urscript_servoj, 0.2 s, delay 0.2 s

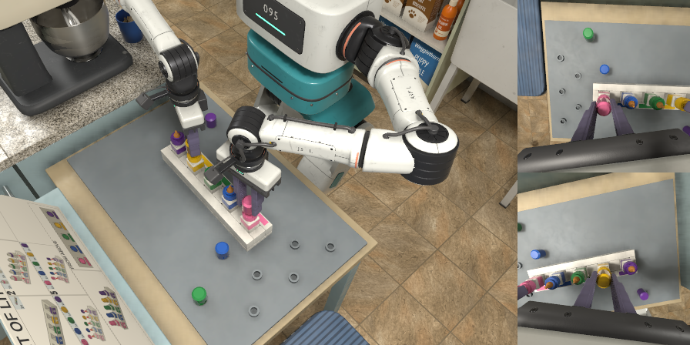R joints 106 9 -102 94 -75 80 102, 410 20 146, 0 -1 -100, -34 -94 1, 31. L joints 108 54 -106 114 99 -85 -111, 414 235 144, 0 0 -100, 18 -98 0, 31. Torso joints 327. Base. Camera 745 640 1019, -38 -43 -82, -76 66 1
servoj([1.8448, 0.1553, -1.7749, 1.6358, -1.3100, 1.4046, 1.7793]) # right
rq_move(193) # right
servoj([1.8927, 0.9349, -1.8555, 1.9949, 1.7318, -1.4751, -1.9399]) # left
rq_move(193) # left
set_torso([0.327])
set_base([0.000, 0.000, 0.0000])

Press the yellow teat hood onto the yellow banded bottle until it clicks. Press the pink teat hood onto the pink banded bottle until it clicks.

servoj([1.8337, 0.1550, -1.7825, 1.6382, -1.3213, 1.3921, 1.7817]) # right
rq_move(212) # right
servoj([1.8768, 0.9385, -1.8543, 1.9995, 1.7182, -1.4683, -1.9371]) # left
rq_move(255) # left
set_base([0.000, 0.000, -0.0002])
